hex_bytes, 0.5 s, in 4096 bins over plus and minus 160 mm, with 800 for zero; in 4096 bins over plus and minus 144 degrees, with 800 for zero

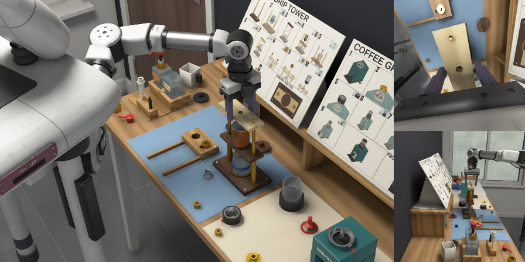R 69 1084 1436, 0 100 0, 85 0 53, 63. Camera 1329, -3 62 78, 100 5 0

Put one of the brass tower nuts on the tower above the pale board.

7E675C7078008007CC6CA
